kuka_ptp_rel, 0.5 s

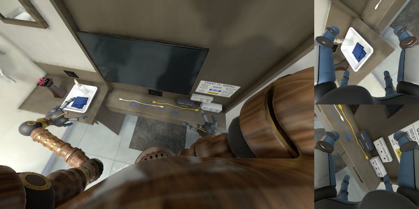R joints 83 -39 4 121 60 -79 -5, 304 -414 239, 83 -7 -56, -5 -100 5, 195, tips 0 -110 179, 109 0 179, 0 109 179, -109 0 179. L joints 45 8 1 96 40 -88 11, 612 526 276, 61 -29 -74, -56 -82 -14, 195, tips 0 110 179, 110 0 179, 0 -110 179, -110 0 179. Torso joints 617. Base. Camera 94 -14 1112, 44 -12 -89, -26 -97 0

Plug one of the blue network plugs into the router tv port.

R: PTP_REL {A1 -0.04, A2 -0.07, A3 -0.05, A4 0.32, A5 -0.11, A6 -0.03, A7 0.24}
R: GRIP(176.0)
R: SET_thumb({thumb_x 0.0, thumb_y 12.0, thumb_z 0.0})
R: SET_index({index_x -12.1, index_y 0.0, index_z 0.1})
R: SET_middle({middle_x 0.0, middle_y -12.1, middle_z 0.1})
R: SET_ring({ring_x 12.1, ring_y 0.0, ring_z 0.1})
L: PTP_REL {A1 -0.18, A2 -2.21, A3 0.04, A4 3.47, A5 -0.03, A6 -0.93, A7 0.95}
L: GRIP(174.7)
L: SET_thumb({thumb_x 0.0, thumb_y -12.2, thumb_z 0.0})
L: SET_index({index_x -13.9, index_y 0.0, index_z 0.2})
L: SET_middle({middle_x 0.0, middle_y 13.9, middle_z 0.2})
L: SET_ring({ring_x 13.9, ring_y 0.0, ring_z 0.2})
